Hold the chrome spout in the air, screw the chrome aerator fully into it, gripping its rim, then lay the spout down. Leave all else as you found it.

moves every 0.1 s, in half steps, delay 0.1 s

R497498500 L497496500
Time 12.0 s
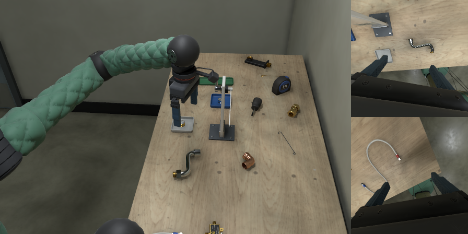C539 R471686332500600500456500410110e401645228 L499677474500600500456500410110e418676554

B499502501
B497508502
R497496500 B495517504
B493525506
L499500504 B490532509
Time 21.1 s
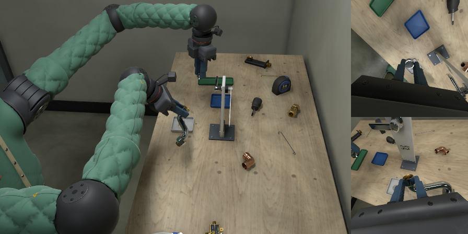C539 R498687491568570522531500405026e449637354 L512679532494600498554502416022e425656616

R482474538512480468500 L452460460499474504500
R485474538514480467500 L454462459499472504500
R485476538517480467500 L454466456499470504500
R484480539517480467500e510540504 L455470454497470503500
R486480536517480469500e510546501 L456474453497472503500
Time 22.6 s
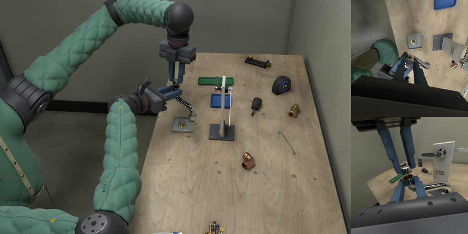C539 R493678510579513560561499421026e453657351 L492669509491599491587503451022e427648614

hold
L497502497504500498500
L497506497507500495500
L497508497508502497500
L497508497507502498500
L497508497504500498500
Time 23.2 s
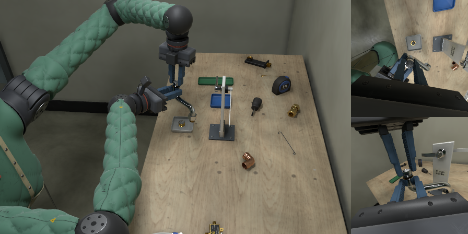C539 R493678510579513560561499421026e453657351 L492671509493600495587504451022e428647613

L496508499
R497494500500500497500 L496504499496500502500
L496502499493500505500
L497502497492500506500
L497502497490506505500
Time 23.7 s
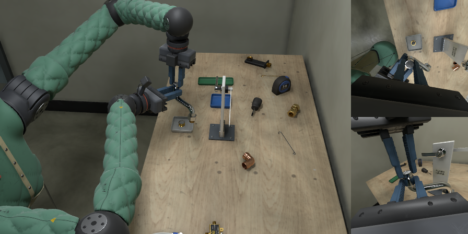C539 R493678510579513560561499421026e453657351 L491672509492599493587504451022e428648613

L497502497490542499500
L496502499490582493500
L496502499490604491500e507510498
L497502497490608491500
L497504497490608491500
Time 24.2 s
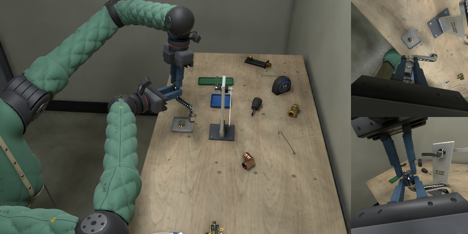C539 R493678510579513560561499421026e453657351 L491672509490599490546496411022e428650614

L496504499490608491500
L496502499488610489500
L496502499488610489500e504508498
L497502497488608489500
L497504497488610489500
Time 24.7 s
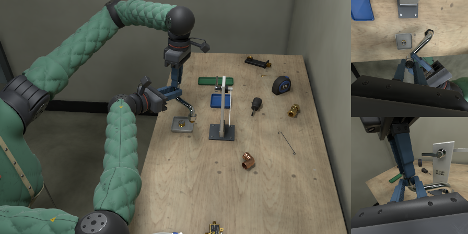C539 R493678510579513560561498421026e453657352 L491672509489599490453486413021e428650614

L497502497488610489500e506510500
L494502497488610489500
L496504499488610489500
L497504497488610489500
L497504497488610489500
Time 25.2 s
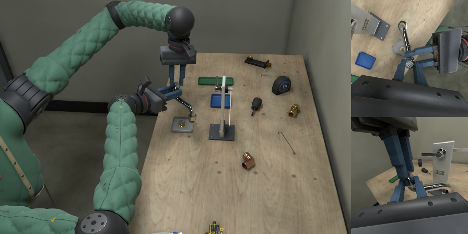C539 R493678510579514560561498421026e453657351 L491673509490599490401489490021e428652614

L497502497488610489500e507512498
L496502499490608491500
L496504499490608491500
L496504499490608491500
L496504499490608491500
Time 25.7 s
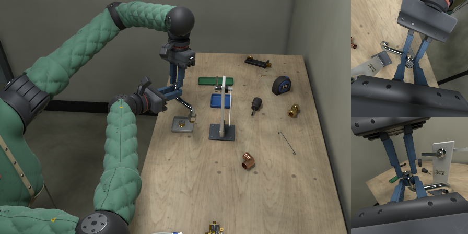C539 R493678510579513560561499421026e453657352 L492673509490599491437501577021e429653614

L496502499488608489500
L496502499488610489500e504510498
L496504499490610491500
L497504497490610491500
L497502497490606491500
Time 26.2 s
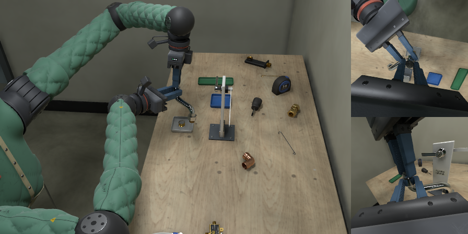C539 R493678510579513560561499421026e453657352 L492673509490599491528512595021e429653614

L494502497490604491500
L496504499493566493500
L496504499
hold
hold
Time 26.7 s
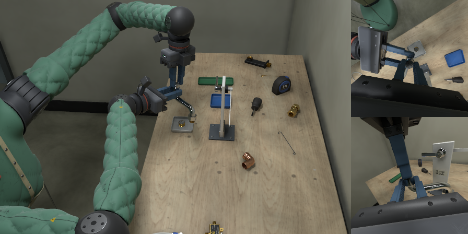C539 R493678510579513560561498421026e453657352 L492673509490599490576514564021e429653614

L497504497500502500510
hold
hold
L496498499
L496494499500492500500e504506498
L496494499504454504500e504506498
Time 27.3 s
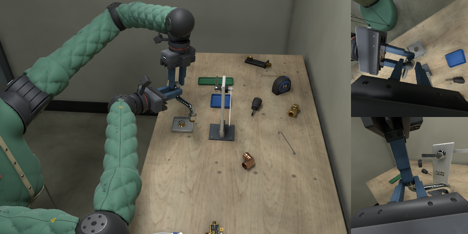C539 R493677510579512560561498421026e453657351 L491674509490599491576514563031e429653614

L497496500509412508500
L499496499512390511500
L497496497512388511500
L497494497512386511500e504500498
L496496499512386511500
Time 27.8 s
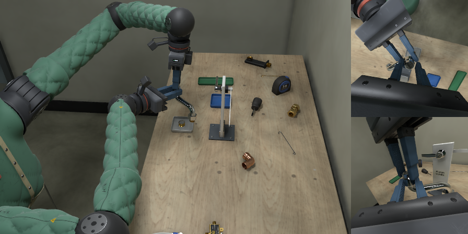C539 R493678510579513560561498421026e453657351 L491673509490599491504510599031e429653614

L497496500512384511500
L499496499512384511500
L497494497512388511500e504500498
L497496497512386511500
L497496500512384511500
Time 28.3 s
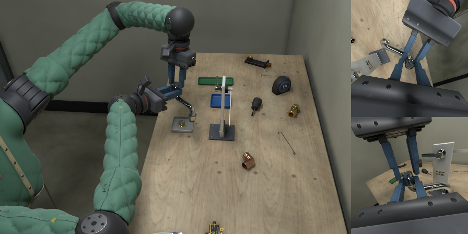C539 R493678510579513560561498421026e453657351 L491673509490599490416497554031e429652614

L497496500512386511500
L496496499511386512500
L497496497512386511500e504502498
L499494499512384511500
L499496499512388511500
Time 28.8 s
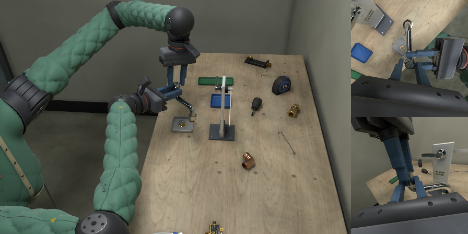C539 R493678510579513560561498421026e453657351 L491673509490599491411487455031e428652614

L497494497512384511500
L496496499512384511500
L496496499512384511500e503498497
L497496500511386512500
L499496499511388512500
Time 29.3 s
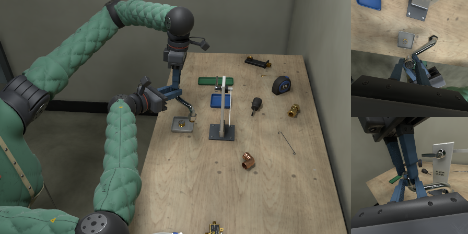C539 R493678510579513560561498421026e453657351 L491673509490599491495490401031e428650614

L499494499512384511500e503494497
L497496497513384512500
L496496499512384511500
L496496499512384511500e503498497
L496496499512384511500
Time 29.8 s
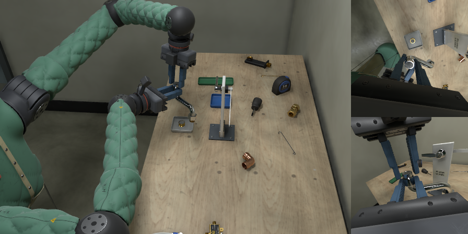C539 R493678510579513560561499421026e453657351 L491673509490599490583503445031e427649614

L499496499512386511500
L499496499512394511500e504500498
L497496497507432507500
L496498499503472503500
hold
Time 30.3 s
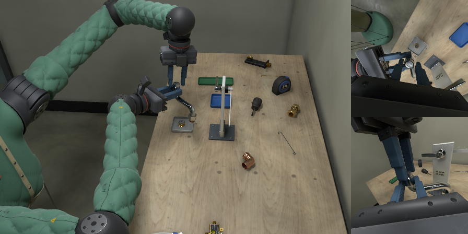C539 R493678510579513560561499421026e453657351 L492673509489599490596513524031e427649614

L496496499500500500469
hold
L499496499
hold
L499496499499508499500
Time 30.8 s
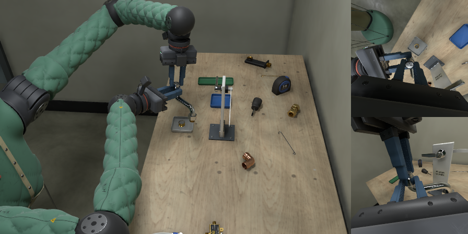C539 R493678510579513560561498421026e453657351 L491673509489599490596513524022e427649614

L497496497497546495500
L496496499492588491500
L497496497488610489500
L499496499487614488500
L499496499487614488500e507512498
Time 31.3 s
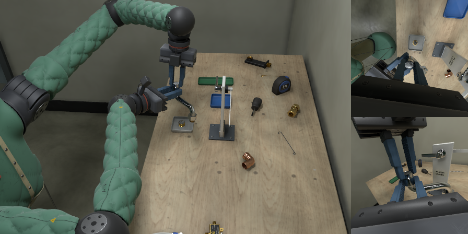C539 R493678510579513560561498421026e453657351 L491673509489599491593507463022e427649614

L496496499487616488500
R496498499 L497498497488614489500
L497496497487614488500
L497496497487612488500
L499496499487614488500e504508498
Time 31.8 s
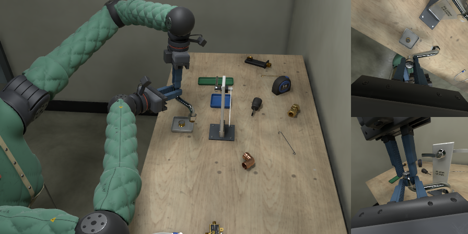C539 R493678510579513560561498421026e453657351 L491673509490599491515492401022e428650614

L499496499487616488500
L499496499487616491500
L497494497487614491500e506508500
L497496497487616488500
L496496499487614488500
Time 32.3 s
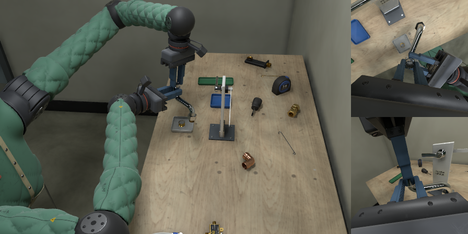C539 R493678510579513560561498421026e453657351 L491673509490599491422486439022e428651614

L497496500488614489500
L497496500488616489500
L499496499488614489500e508508497
L497496497488616489500
L497496497488616489500
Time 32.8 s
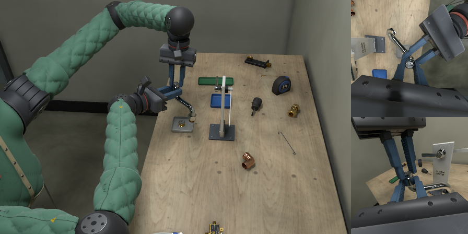C539 R493678510579513560561499421026e453657352 L492673509490599490407494537022e428652614

L496496499488616489500
L497496500488616489500
L497496500488614489500e507506495
L499496499489616488500
L499496499489614488500
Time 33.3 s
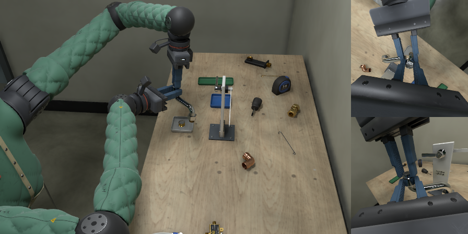C539 R493678510579513560561499421026e453657351 L491673509490599490485509599022e429653614

L499496499489612488500
L496496499488616489500e507508498
L496496499488608489500
L499498499493568493500
L499496499498528496500
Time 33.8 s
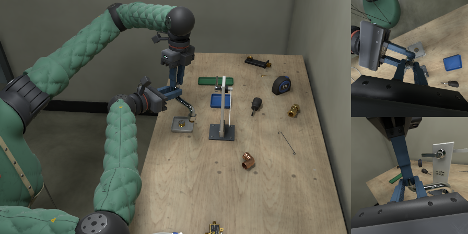C539 R493678510579513560561499421026e453657351 L491673509489599490574515566022e429654614

hold
hold
L497496497500500500510
L497496500500500500509
hold
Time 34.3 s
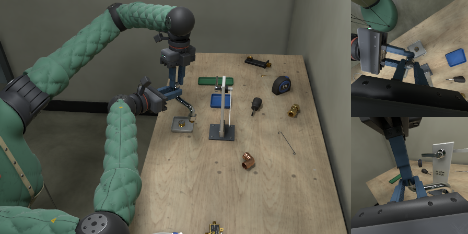C539 R493678510579512560561499421026e453657351 L491673509489599490577514562032e429654613

hold
L497496497500492500500
L497496497504454504500
L497496497509412508500
L497496497512392511500
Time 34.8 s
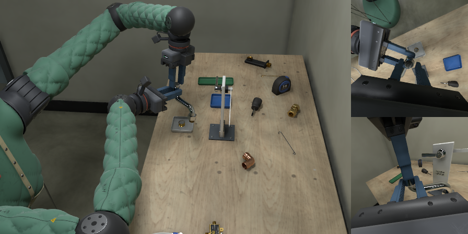C539 R493678510579513560561498421026e453657351 L491673509489599490562514577031e429654614

L496496499512388511500e503498497
L497496500512388511500
L497498500512386511500
L499496499513386512500e505500497
L497496497513386512500
